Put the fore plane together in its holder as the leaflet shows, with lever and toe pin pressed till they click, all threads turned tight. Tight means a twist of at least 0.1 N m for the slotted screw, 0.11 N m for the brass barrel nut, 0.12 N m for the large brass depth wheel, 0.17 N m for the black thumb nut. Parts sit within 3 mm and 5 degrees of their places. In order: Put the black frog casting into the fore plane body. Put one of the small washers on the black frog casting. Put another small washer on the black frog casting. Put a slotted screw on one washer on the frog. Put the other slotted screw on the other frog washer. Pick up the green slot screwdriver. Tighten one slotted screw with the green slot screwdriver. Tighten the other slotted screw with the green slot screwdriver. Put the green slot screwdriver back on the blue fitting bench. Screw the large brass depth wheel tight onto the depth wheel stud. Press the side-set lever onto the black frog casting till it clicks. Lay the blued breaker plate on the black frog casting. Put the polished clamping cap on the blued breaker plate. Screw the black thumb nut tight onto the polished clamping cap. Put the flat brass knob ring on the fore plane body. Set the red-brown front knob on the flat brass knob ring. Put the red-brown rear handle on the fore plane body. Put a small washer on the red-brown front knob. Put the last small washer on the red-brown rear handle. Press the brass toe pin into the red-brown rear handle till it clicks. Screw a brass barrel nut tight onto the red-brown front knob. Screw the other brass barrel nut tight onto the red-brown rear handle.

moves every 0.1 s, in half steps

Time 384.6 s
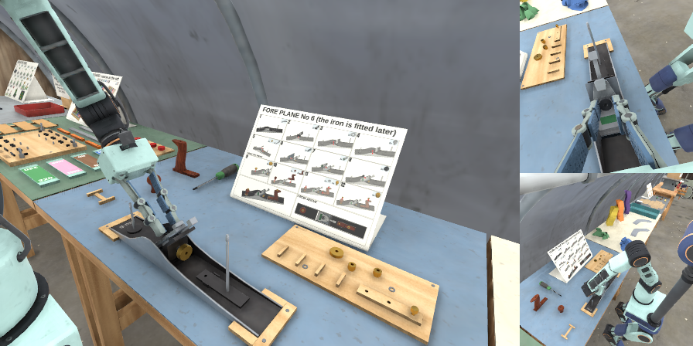C524 R456583374557571459442500419024e407460353

R499506506478474515500
R491516511467462522500
R495506505465458524500
R500502500478472515500
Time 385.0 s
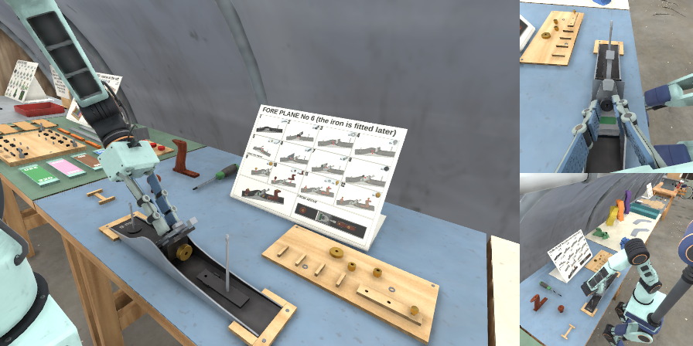C524 R456584374557571458466474410024e409461355

hold
hold
hold
R500500500500500500476
hold
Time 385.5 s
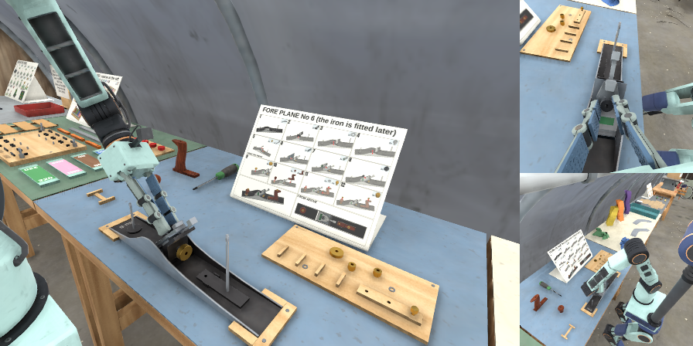C524 R456584374557571458470470409024e409461355

hold
hold
hold
hold
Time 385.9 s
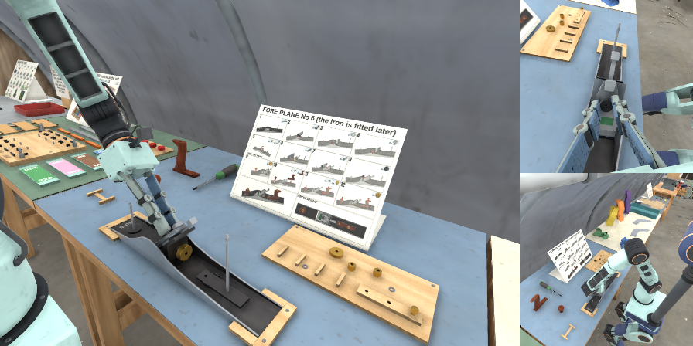C524 R456584374557571458470470409021e409461355

R500500502506506497500
R500500502513516490500
R500500502520524484500
R500500502524530483500
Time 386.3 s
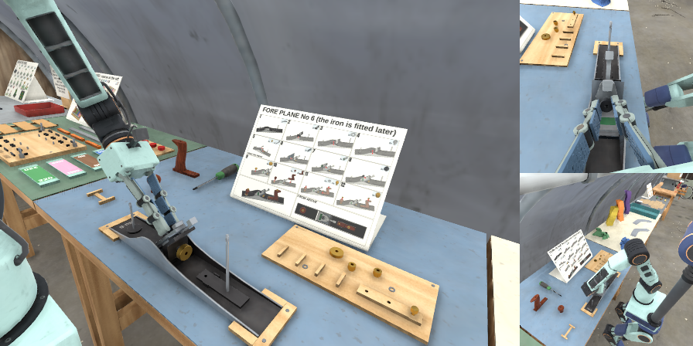C524 R456584374557570458459480411021e408461355

R500500502528534481500
R500500500496496502500
hold
hold
